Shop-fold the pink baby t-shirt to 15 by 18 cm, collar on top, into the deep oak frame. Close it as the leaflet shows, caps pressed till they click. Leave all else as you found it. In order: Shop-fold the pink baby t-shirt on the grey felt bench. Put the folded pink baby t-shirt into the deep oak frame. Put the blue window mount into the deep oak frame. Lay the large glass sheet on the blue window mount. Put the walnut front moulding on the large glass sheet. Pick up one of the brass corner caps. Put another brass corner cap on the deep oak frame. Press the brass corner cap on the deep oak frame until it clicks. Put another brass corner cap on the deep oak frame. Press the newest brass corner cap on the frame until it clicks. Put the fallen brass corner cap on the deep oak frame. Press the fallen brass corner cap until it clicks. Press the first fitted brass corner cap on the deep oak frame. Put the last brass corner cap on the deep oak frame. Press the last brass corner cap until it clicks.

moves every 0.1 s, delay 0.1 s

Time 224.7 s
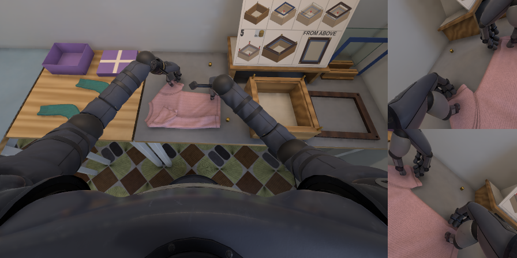C566 R522654361500600500503500600017t515530624i521562626m504562625r487563622l472565609e577617278 L476654381500600500439500421019t515470625i521436626m504436625r488435621l472434609e421604294 E500566

Rt500504500i500494500m500495500r500495500l500495500 Lt500495500i500506500m500504501r500504500l500506500
Rt500504500i500494500m500495500r500495500l500495500 Lt500495500i500506500m500505500r500504500l500506500
Rt500505500i500494500m500495500r500495500l500495500 Lt500495500i500507500m500506500r500504500l500506500
Rt500505500i500494499m500495500r500495500l500495500 Lt500495500i500507500m500506500r500504500l500506500
Rt500506500i500493499m500495500r500495500l500495500 Lt500494500i500507499m500505500r500504500l501506500
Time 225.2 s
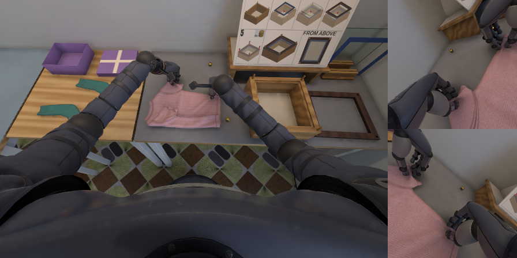C566 R522654361500600500503500600004t515535625i521554626m504555625r487555622l472557609e577617279 L476654381500600500439500421005t515464625i521445626m504443626r488441621l472442609e421604294 E500566

Rt500507500m500495500r500494500l500495500 Lt500494500i500507498m500506500r500505500l501506500
Rt500508500i500495499m500494500r500495500l500495500 Lt500492499m500506499r500505500
Rt501509497i499496499m500498499 Lt500496499i500504499m500506499r500505500
R501502500t501516495i499491497m500496498 Lt500491497i499506498m500503498r500506500
Rt502521492i498489496m501494497 Lt501485495i499509497m500504498l500501500
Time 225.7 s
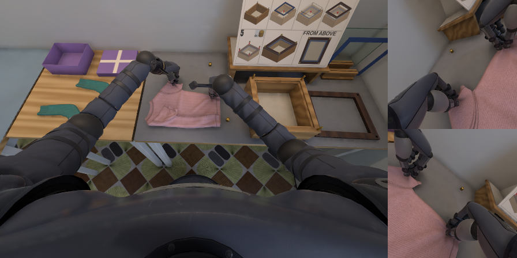C566 R522654361500600500503500600000t515538626i522551626m504549626r487548622l472550609e577617279 L476654381500600500439500421000t515462626i522448626m504449626r488448622l473450610e421604294 E500566

Lt501480493i498511496m500505497
Lt501480493
Ri499489496m500495497 Li498511496
hold
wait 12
R500499500 L500499501
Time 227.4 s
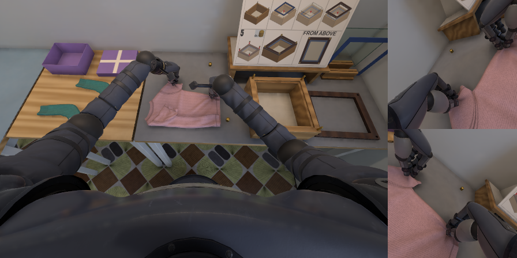C566 R523654361500600500503500600000t515538626i522550626m504549626r487547622l472549609e578617279 L476654381500600500439500421000t515462626i521449626m503449626r488453622l473451610e421604294 E500566

R500496500 L500496501
R500494501 L500493501
R500494501 L500492500
R500496500
hold
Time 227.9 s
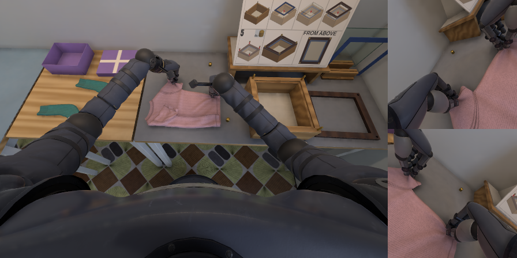C566 R523652361500600500503500600000t515538626i522550626m504549626r487547622l472549609e578616279 L476651380500600500439500421000t515462626i521449626m503449626r488453621l473451610e420604294 E500566

hold
hold
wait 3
R500499499501500500500 L500496499501500500500
R500499498502500500500 L500493497502500500500
R500498498504500500500 L499491494503500500500
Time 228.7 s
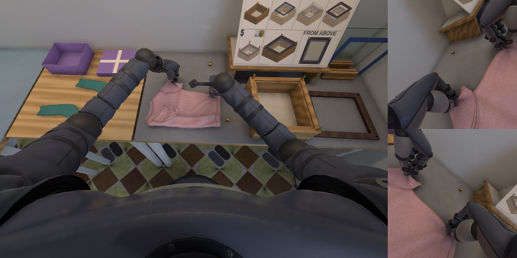C567 R522651361500600501503499600000t515538626i522550626m504549626r487547622l472549609e578617279 L476650380500600501439501421000t515462626i521449626m503449626r488453621l473451610e420604294 E500566

R500498498504500500500 L499490493504500500500
R500499497504500500500 L499490491505500500500
R500499496505500499500 L500489490505500499500
R499498495506500499500 L499489487504500499500
R499498495506500500500 L499489484505500500500
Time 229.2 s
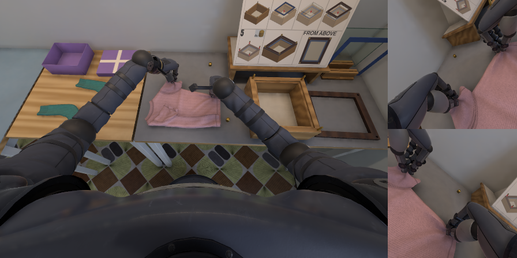C567 R523651360501600509503491600000t515538626i522550626m504549626r487547622l472549609e579618276 L476645377501600509439507421000t515461626i521449626m503449626r488453621l473451610e415605289 E500566

R500499495506500500500e506501493 L499490481505500500500
R500499494506500500500 L499490480505500500500
R500499493506500499500 L498492478506500500500
R499499493506500499500 L499494475506500499500e483505479
R499499493506500500500 L498496474506500499500
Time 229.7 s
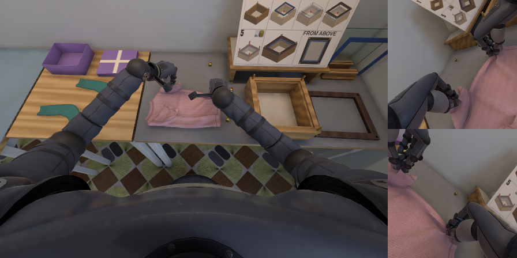C567 R522650357501598520503480598000t514538626i522550626m504549626r487547622l472549609e582619271 L475640367501598519439515422000t515461626i521449626m503449626r488453621l473451610e408608280 E500566

R500500492506500500500 L498498473506500499500
R500501492507500500500 L498500472506500500500
R500501492507500499500 L498502473505500500500
R500501492507500499500 L499504474505500500500
R499502493506500500500 L499506475506500499500
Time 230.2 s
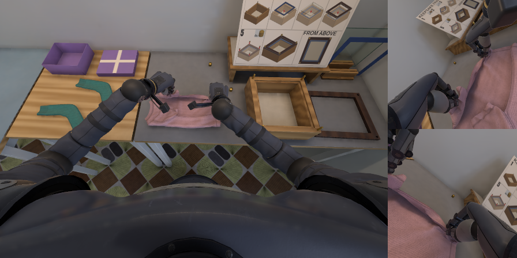C566 R522649354502595531503469595000t514539626i522550625m504549626r487547622l472549609e584621265 L474639353502596530439525425000t515461626i521449626m503449626r488453621l473451610e400611267 E500566

R499502494506500500500 L498507476506500499500
R499502494506500500500 L498508478506500500500
R500502494506500499500 L499510481505500500500
R500502495506500499500 L500512484505500500500
R500502496506500500500 L499512486505500500500
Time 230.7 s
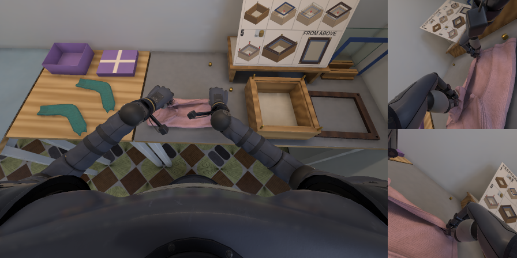C566 R522650351503591542502458591000t514539626i522550625m504549626r487547622l472549609e585623259 L474642341503592540439533428000t515461626i521449626m503449626r488453621l473451610e398614252 E500566

R500503496505500500500 L499511488505500500500
R500502497504500500500 L499511491504500500500
R500502498504500500500 L500511493504500500500
R500502499504500499500 L500510495504500499500
R500502499503500499500 L500508496503500499500
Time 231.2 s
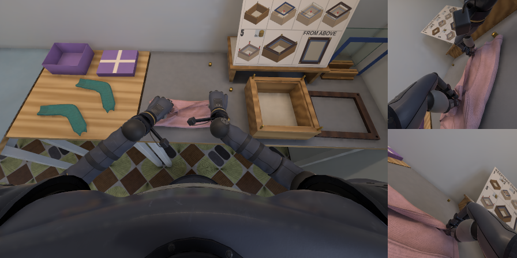C566 R522651349503586550502450586000t514539626i522550625m504549626r487547622l472549609e585624255 L473648336503588547439539431000t515461626i521449626m503449626r488453621l473451610e399617241 E500566

R500501499502500500500
L500501499
hold
hold
R500500498
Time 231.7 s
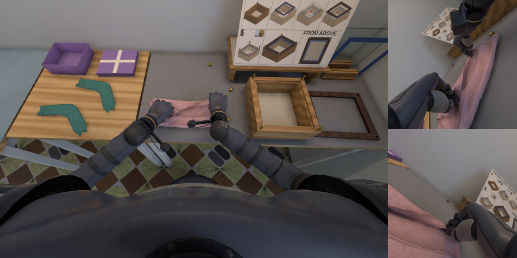C566 R522652349503585553502447585000t514539626i522550625m504549626r487547622l472549609e585624254 L473650335504587550440542432000t515461626i521449626m503449626r488453621l473451610e400617238 E500566

R500500495
R500500494e503499499
R500500495
hold
hold
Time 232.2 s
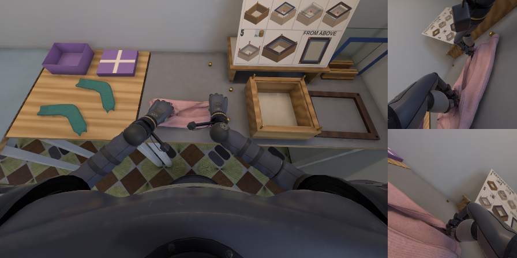C566 R522652347503585553502447585000t514539626i522550625m504549626r487547622l472549609e586624253 L473650335504587550440542432000t515461626i521449626m503449626r488453621l473451610e400617238 E500566

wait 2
R500500500497500500500t502517494i499492497m501497498r500502500l500501500
R500499501494500500500t501505497i499503500m500506499r499510501l499507501
R500499502491500501500t501492499i499514501m500512500r500515500l499518501
R500499502488500501500t501486499i499517500m500515500r500516500l500517500
R500499503486500501500t501484500i499516500m500512500r501510499
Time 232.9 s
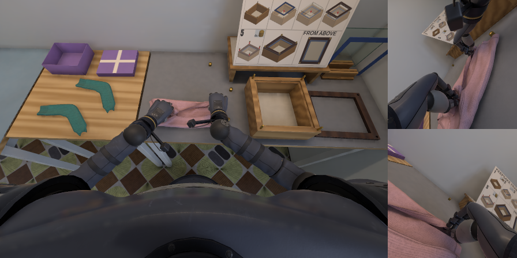C566 R522652347503589546502454589000t514539624i521554626m504555625r487556622l471557610e585623255 L473650335504587550440542432000t515461626i521449626m503449626r488453621l473451610e400617238 E500566

R500499503485500501500t500491500i500508499m500509500r500508500l501506499
R500499503484500501500t500497500l501504499
R500499503484500501500m500502500r500503500
R500499503486500501500
R500499502489500501500
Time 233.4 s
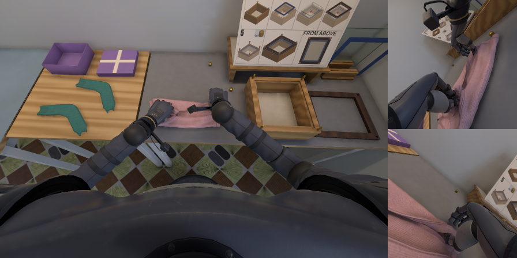C566 R522652348501598520503480598029t515525624i521569625m504568625r487569622l472570609e583622263 L473650335504587550440542432000t515461626i521449626m503449626r488453621l473451610e400617238 E500566

R500499501493500500500
R501500501496500500500
R500499501498500500500
hold
hold
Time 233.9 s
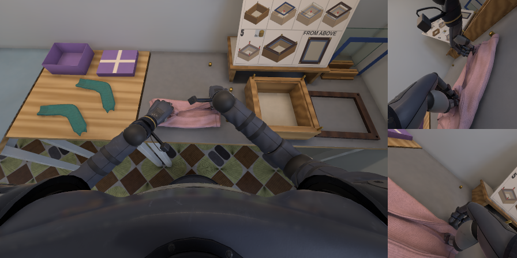C566 R522652348500600507503493600029t515525624i521569625m504568625r487569622l473571609e581621268 L473650335504587550440542432000t515461626i521449626m503449626r488453621l473451610e400617238 E500566

hold
R500500498
R500499495e504499499
R500499492499500500500
R500498491498500500500
R500499490497500501500
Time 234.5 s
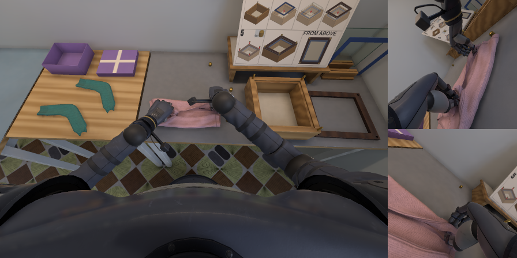C566 R522651346501600507503493600028t515525624i521569625m504568625r487569622l473571609e582621267 L473650335504587550440542432000t515461626i521449626m503449626r488453621l473451610e400617238 E500566

R500499490496500501500
R500498491496500500500
R500495492497500500500
R500491493498500500500
R500489494
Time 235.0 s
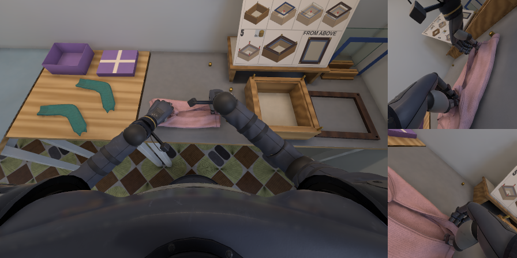C566 R521650341500600501503499600028t515525624i521569625m504568625r487569622l473571609e583621266 L473650335504587550440542432000t515461626i521449626m503449626r488453621l473451610e400617238 E500566

R500490496
R500492497
R500494498
R500496499
hold
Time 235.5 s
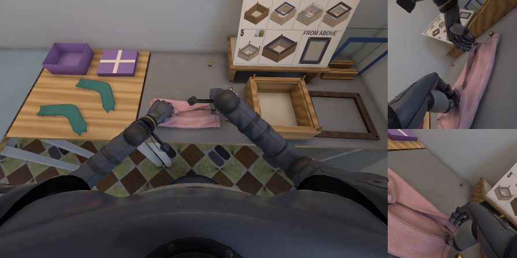C566 R522645339500600500503500600028t515525624i521569625m504568625r487569622l473571609e583621267 L473650335504587550440542432000t515461626i521449626m503449626r488453621l473451610e400617238 E500566

hold
hold
hold
hold
hold
L500500500498500501500t502483494i499509497m501502498r500498500l499498500
